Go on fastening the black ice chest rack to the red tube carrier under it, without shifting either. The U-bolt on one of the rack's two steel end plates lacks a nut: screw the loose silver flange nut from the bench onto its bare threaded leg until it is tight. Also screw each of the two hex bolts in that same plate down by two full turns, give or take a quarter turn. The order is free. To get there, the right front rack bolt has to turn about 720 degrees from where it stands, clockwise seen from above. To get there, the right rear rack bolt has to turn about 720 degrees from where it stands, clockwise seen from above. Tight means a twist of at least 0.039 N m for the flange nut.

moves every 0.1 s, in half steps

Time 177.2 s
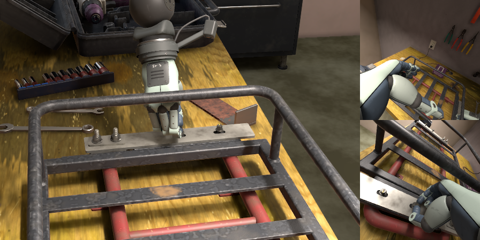C530 R507624455523597506493508401001t514528590i515547592m505537560r492534554e545542508 L565532400429553546544483588080t513510603i518411604m503411605r489410602e675523397

Rt501506498i502493496r500500499
Rt501507498r500500499
Rt501507497i502492495m500500499
R504500504
Rt500509496i500490494m500500499r500500499
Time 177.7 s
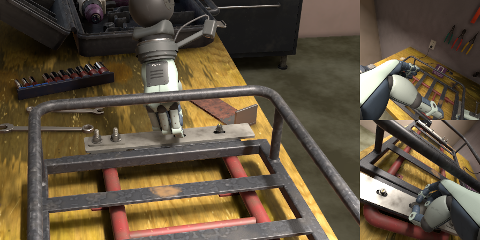C530 R507624455523597506492508401001t515529590i518547592m505537559r492534553e545542508 L565532400429553546544483588080t513510603i518411604m503411605r489410602e675523397

hold
R504500504500502500500t501510495i501489493m500500499
R502500504500516500500
R502500504500530500500t503511494i503488492m500500499r500501499
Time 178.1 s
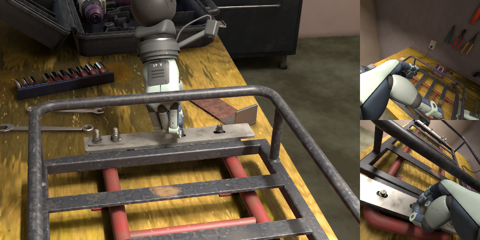C530 R507624455523597506490508401001t514529590i515547592m505537558r492534552e546541507 L565531400429553546544483588080t513510603i518411604m503411605r489410602e675523397

R504500504500538500500
R504500504500536500500t503512494i503487492
R504500504500524500500
R504500504500516500500t504513493i503486491m500500499r500500499
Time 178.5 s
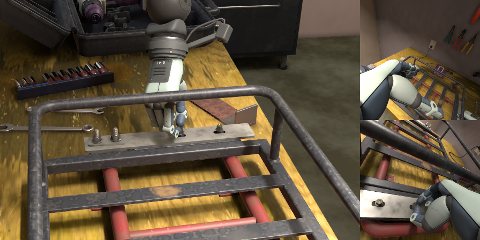C530 R507624455524597499464508407000t513529590i515547592m505537557r492535551e550535506 L565532400429553546544483588080t513510603i518411604m503411605r489410602e675523397

R504500504500522500500
R504500504500532500500t504514492i503485489
R504500504500538500500
R504502504500536500500t505515492i503483488m500500499
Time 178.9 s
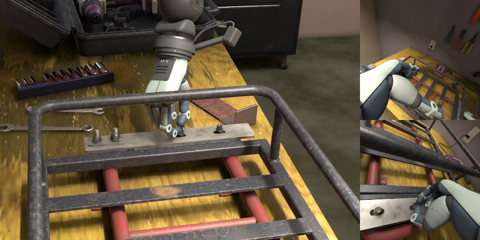C530 R507624455523597494445508417000t512529590i516547592m505537557r492535550e554531504 L565532400429553546544483588080t513510603i518411604m503411605r489410602e675523397

R504502504500524500500t506516491r500500499
hold
R502502504t507517490i503482486
hold
